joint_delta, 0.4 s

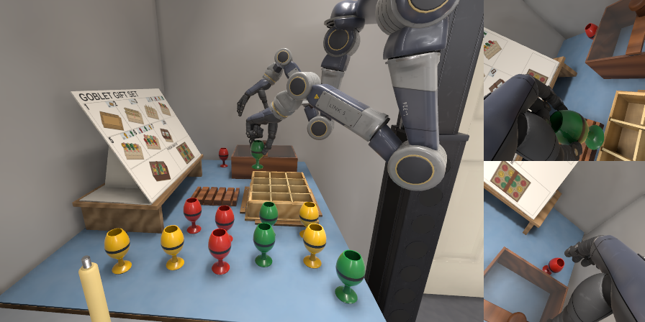R joints 28 12 -5 132 15 -108 -13, 383 -277 253, 0 0 -100, 100 0 0, 96, tips 15 -12 123, 21 106 124, 4 106 125, -13 107 122, -28 104 102. L joints -6 -7 -29 123 -2 -69 -13, 358 -10 177, 22 -2 -98, -70 69 -17, 26, tips 15 -18 124, 15 -73 125, 6 -45 62, -10 -42 56, -22 -42 51. Torso joints 684. Base. Camera 340 719 364, 9 -95 -30, -100 -9 -1

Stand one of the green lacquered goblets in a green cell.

R500500500500500501500500 L482444488450458599517484t500488498i501512498m500501501r500500500l500500500 B500500500
